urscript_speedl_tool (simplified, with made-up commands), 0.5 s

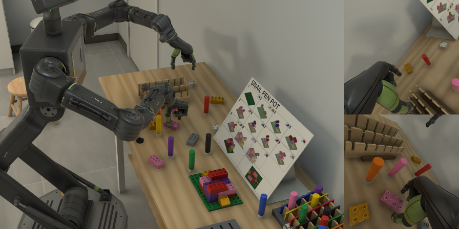R 27 1106 1669, 1 100 -1, 61 0 79, 35, tips 15 12 125, 15 81 125, 7 44 74, -10 40 66, -22 39 59. L 65 961 1883, -1 100 0, -100 -1 5, 50, tips 15 -3 125, 15 -92 125, 7 -44 74, -10 -41 66, -21 -39 60. Base. Camera 1143, 1 54 84, 100 -2 0

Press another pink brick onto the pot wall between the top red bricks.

right: speedl(in_tool([0.001, -0.001, 0.025, 0.00, 0.00, 0.00]), a=5)
right: rq_move(184)
right: set_thumb([0.000, 0.015, 0.000])
right: set_index([0.000, -0.010, 0.000])
right: set_middle([0.000, 0.000, 0.000])
right: set_ring([0.000, 0.000, 0.000])
right: set_little([0.000, 0.000, 0.000])
left: speedl(in_tool([0.000, 0.000, 0.000, 0.00, 0.00, 0.00]), a=5)
left: rq_move(122)
left: set_thumb([0.000, 0.000, 0.000])
left: set_index([0.000, 0.000, 0.000])
left: set_middle([0.000, 0.000, 0.000])
left: set_ring([0.000, 0.000, 0.000])
left: set_little([0.000, 0.000, 0.000])
set_base([0.000, 0.000, 0.000])
